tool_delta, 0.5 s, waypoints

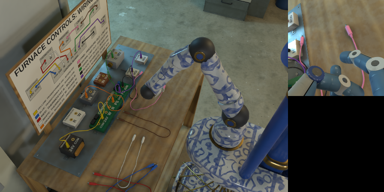R 67 1134 995, 16 68 71, 24 67 -70, 23, tips 0 28 102, 14 7 146, -13 7 146. Base. Camera 2071, 1 77 63, 100 -1 0

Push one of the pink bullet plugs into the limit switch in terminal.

R535531550504512555501t500500500i500500500m500500500 B500500500
